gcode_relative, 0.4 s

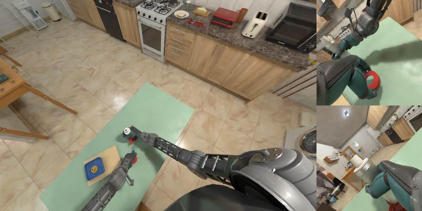R 478 113 920, 19 96 -19, 98 -19 0, 0, tips 15 41 121, 21 59 121, 4 49 122, -12 56 118. L 300 140 846, 1 1 -100, -72 69 0, 51, tips 14 -14 124, 25 -80 125, 7 -80 125, -10 -41 57. Base. Camera 214 -32 1740, 38 -23 -90, -51 -86 0

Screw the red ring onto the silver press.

T1 M100 (thumb) 0.5 1.2 -0.8
T2 G91 G1 X8.5 Y-3.9 Z61.1 A0.0 B0.0 C14.3 S36.3
T2 M100 (ring) 0.0 -1.2 -1.1
